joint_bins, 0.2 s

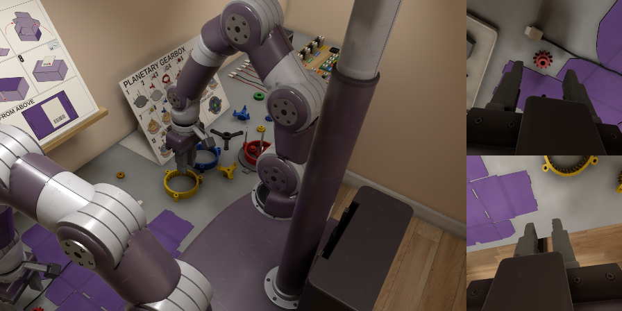R joints 2 3 30 119 0 29 1, 340 -199 197, -1 0 -100, -4 -100 0, 23. L joints 10 39 21 101 2 18 8, 430 253 70, 1 -1 -100, 34 -94 1, 56. Torso joints 797. Base. Camera -148 412 948, 37 -64 -67, -83 -55 7

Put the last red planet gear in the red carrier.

128 128 128 128 128 128 128 62 128 134 130 125 128 124 128 90 128 128 128 128
